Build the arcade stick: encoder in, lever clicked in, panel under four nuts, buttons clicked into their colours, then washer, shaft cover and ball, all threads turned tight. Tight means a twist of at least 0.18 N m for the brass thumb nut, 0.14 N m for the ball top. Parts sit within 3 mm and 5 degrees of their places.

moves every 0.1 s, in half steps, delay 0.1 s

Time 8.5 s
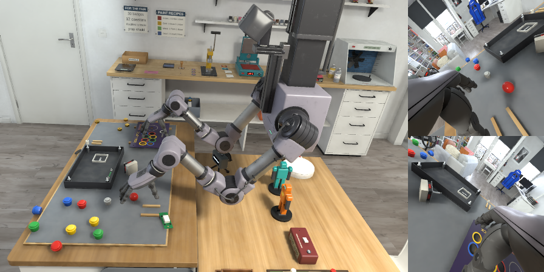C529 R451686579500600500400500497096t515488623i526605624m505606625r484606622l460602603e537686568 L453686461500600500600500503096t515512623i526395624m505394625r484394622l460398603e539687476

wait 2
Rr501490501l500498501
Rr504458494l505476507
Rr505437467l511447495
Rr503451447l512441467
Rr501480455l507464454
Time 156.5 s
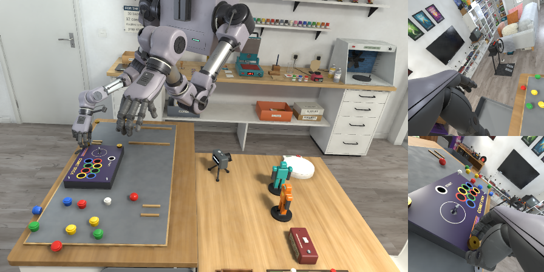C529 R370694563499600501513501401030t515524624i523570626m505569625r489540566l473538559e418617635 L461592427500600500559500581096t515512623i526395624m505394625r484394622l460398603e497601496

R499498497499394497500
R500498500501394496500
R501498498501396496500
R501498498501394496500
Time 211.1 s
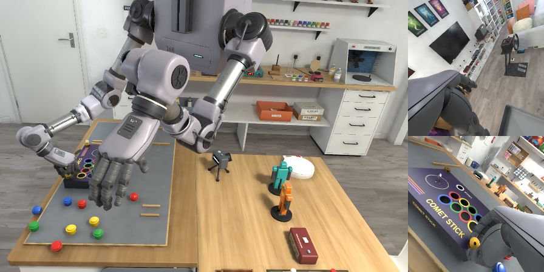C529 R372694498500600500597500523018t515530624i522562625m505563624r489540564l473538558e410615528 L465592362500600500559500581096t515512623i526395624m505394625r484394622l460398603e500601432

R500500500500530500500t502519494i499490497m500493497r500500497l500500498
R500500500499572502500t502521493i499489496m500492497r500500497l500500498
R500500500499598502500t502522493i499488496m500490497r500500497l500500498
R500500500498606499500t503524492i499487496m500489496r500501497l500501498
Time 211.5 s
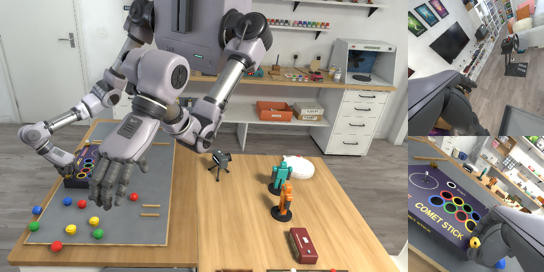C529 R372694498499600500600501497017t515530624i522562625m505563624r489540560l473538555e409616535 L465591362500600500559500581096t515512623i526395624m505394625r484394622l460398603e500601432

R500500500498608499500t504525490i499486495m500488495r500501497l500501498
R501500498498610499500t504525491l500501498
R501500498497610501500t503521493i499487496m500489496r500501499l500501498
R500500500497610501500t503519494i499489497m500491497r500501499
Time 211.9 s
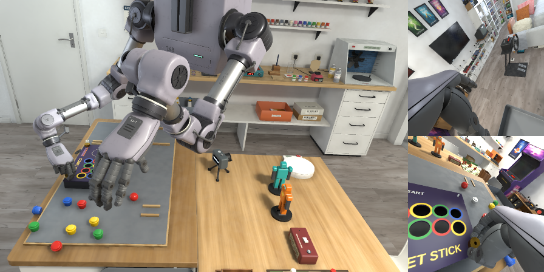C529 R372694498500600501568501427016t515531624i522562625m505563625r488541557l473539552e412617559 L465592362500600500559500581096t515512623i526395624m505394625r484394622l460398603e500601432

R498500499497610501500t502517494i499490497m500492497r500501499l500501499
R498500499499610502500t502514496i499492498m500494498r500501499
R500500500499608502500t501510497i499493498m500495498
R498500499499604502500t501509498
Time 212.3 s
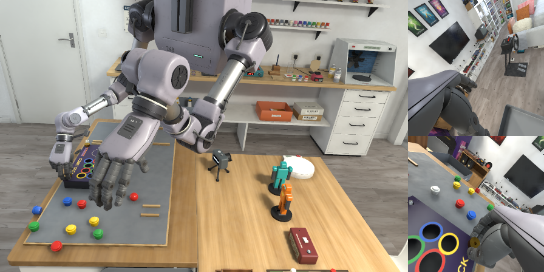C529 R373694498501600501483501402017t515530624i522563626m505563625r488543556l472540551e431619575 L465592362500600500559500581096t515512623i526395624m505394625r484394622l460398603e500601432

R498500499501602503500t501508498i500494498m500495498
R500500500501604503500t501509498
R499500502501604503500t501510497
R500502500501608503500t501512497i499493498m500494498
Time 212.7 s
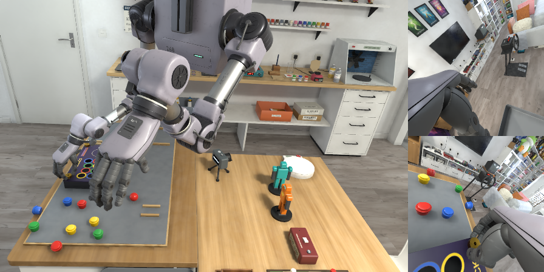C529 R372694498502600500419501441018t515530624i522563626m505563625r488543555l472540551e448623566 L465591362500600500559500581096t515512623i526395624m505394625r484394622l460398603e500601432

R500502500501608503500i499492498
R499500502502610501500t501514496i499491497m500493497
R499500502502608501500t501513496
R499500502502610501500t501512496i499492497
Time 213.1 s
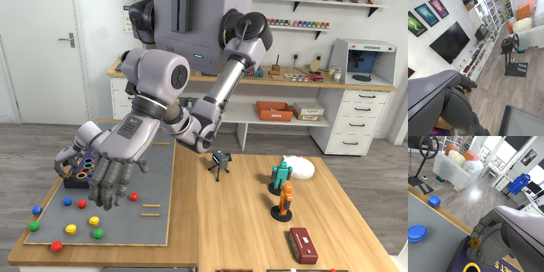C529 R372694498501600499400501507017t515530624i522562626m505563625r488543555l472540551e453626553 L465591362500600500559500581096t515512623i526395624m505394625r484394622l460398603e500601432

R499500502503606499500m500494498
R499500502503606499500t501514496m500493498
R502500501503610499500t502517495i499491497m500492497
R502500501501606498500t502518494
